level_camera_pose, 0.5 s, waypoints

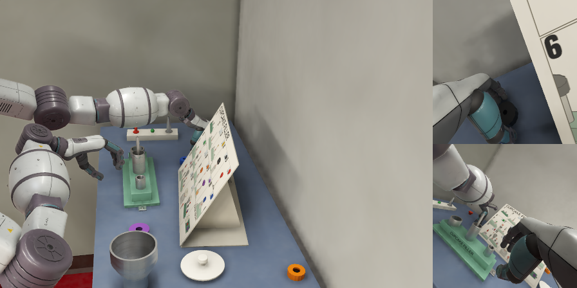R -320 757 1296, 40 89 21, 79 -45 42, 42, tips 21 27 153, 34 89 155, 9 90 155. L -15 889 1672, 0 100 0, -89 0 -46, 75, tips 21 -11 153, 33 -105 154, 9 -106 154. Base. Camera 914, 1 45 89, 100 -3 0
R420689574540589521579455542042t500500500i500500500m500500500 L496722668500600500411500454075t500500500i500500500m500500500 B500500500

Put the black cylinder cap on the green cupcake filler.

L496722668500600499411500454061t500492500i500508500m500508500
